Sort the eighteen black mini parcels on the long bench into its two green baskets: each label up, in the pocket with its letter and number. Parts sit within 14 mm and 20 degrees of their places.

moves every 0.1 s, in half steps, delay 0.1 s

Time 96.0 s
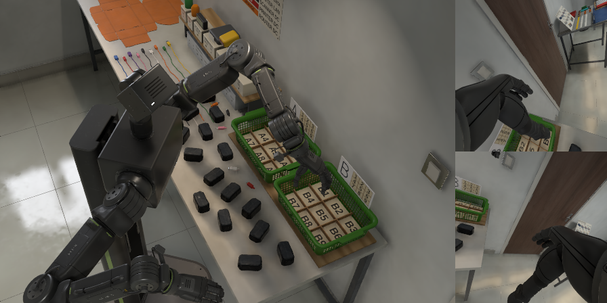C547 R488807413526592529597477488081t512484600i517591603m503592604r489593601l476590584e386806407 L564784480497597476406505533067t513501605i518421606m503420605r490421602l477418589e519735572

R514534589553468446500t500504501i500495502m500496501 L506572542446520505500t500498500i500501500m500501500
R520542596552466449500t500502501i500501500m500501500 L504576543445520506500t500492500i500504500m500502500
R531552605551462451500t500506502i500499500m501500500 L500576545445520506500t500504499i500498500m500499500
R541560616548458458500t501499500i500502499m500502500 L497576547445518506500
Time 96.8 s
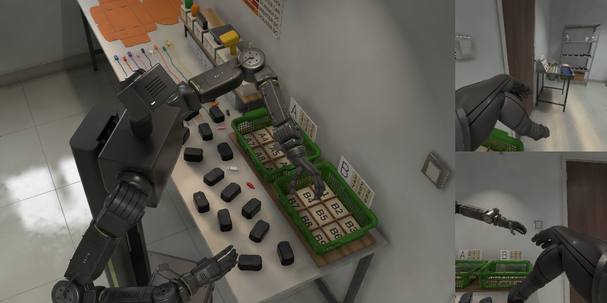C547 R502824451533543584576435504081t513489603i517591604m503591604r489592601l476590585e402839422 L564808493482563425414527543066t513500605i518421606m503421605r490421602l476420590e524777606

R584588612467458515500 L470546569462502504500
R581586614455462516500 L464542579463502503500
R569582622447468516500 L459540591462502501500
R560576631443474511500 L453540598464502500500
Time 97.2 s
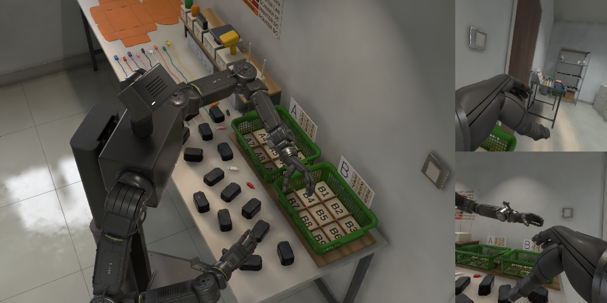C547 R516840472507559580575444535081t512488603i517591604m503591604r489591601l476590585e429841414 L558816505480544413414535537066t513500605i518421606m503421605r490421602l476420590e512796619

R549570639441480508500 L450540604464502500500
R541564645439484504500 L449538607464504500500
R534560651437488501500e630526584 L449536607466504499500
R527556655437492496500 L450532604468504498500
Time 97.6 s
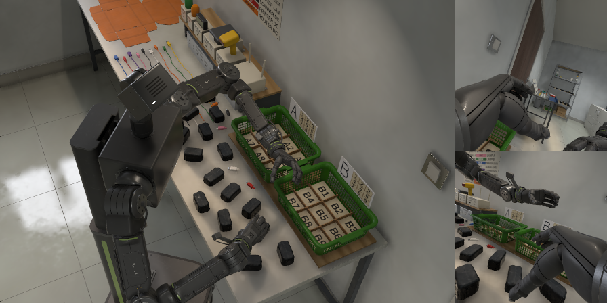C547 R524853496494583555571465561081t512488603i517591604m503591604r489591601l476590585e453844422 L550822523479525405414542530066t513500605i518421606m503421605r490421602l476420590e497800629

R521552655437494492500 L453530596470504499500
R513546653439496491500e612500622 L457524587473504500500
R508538639445496490500e612474605 L461520574478504500500
R504532617454498490500e607454582 L468518561482504500500
